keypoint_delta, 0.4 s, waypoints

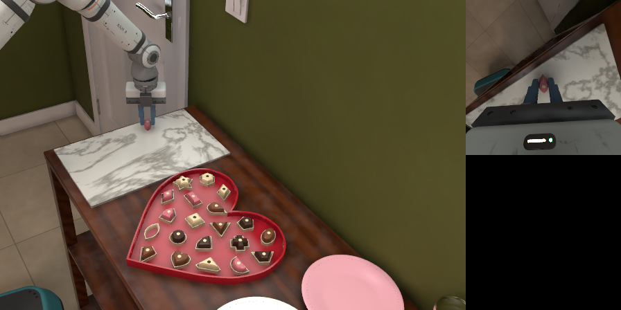R -190 847 1189, 1 100 1, 99 -1 11, 20. Base. Camera 1657, 5 63 78, 100 -8 0

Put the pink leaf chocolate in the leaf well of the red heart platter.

R504464474505501502497501499 B500500500
